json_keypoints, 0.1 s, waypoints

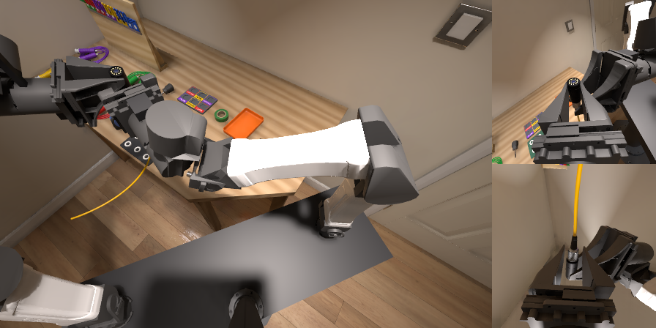R 384 82 408, 93 29 21, -30 95 6, 33. L 376 79 459, -1 -97 -25, -99 5 -16, 22. Camera 16 -23 689, 46 -17 -87, -35 -94 0
{"right": {"points": [272.1, 47.5, 382.4, 392.2, 56.6, 406.6, 376.1, 106.9, 409.7]}, "left": {"points": [377.6, 195.0, 489.5, 355.6, 80.0, 456.0, 396.9, 77.7, 462.9]}}

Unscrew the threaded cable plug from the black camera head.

{"right": {"points": [330.1, -20.9, 384.3, 410.2, 67.3, 414.5, 365.0, 94.3, 409.1]}, "left": {"points": [377.4, 195.7, 488.3, 361.1, 80.1, 456.1, 392.8, 78.6, 461.4]}}
